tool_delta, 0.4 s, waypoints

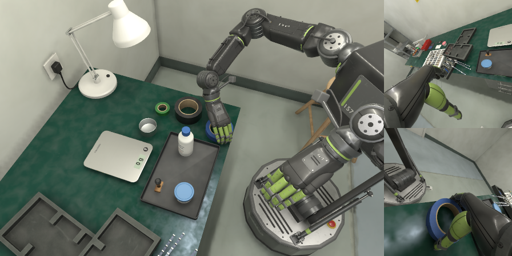R 138 941 635, -1 100 0, 47 0 -88, 96, tips 15 -17 121, 21 112 121, 4 106 125, -12 105 121, -28 104 102. L 233 595 255, 0 100 0, 90 0 45, 96, tips 15 12 123, 21 -106 124, 4 -106 125, -13 -107 122, -28 -104 102. Camera 955, 2 83 56, 100 -3 0

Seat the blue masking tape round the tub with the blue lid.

R500500500500500500494t501531504i500484505m500491501r500498500l500498502 L500500500500500500500
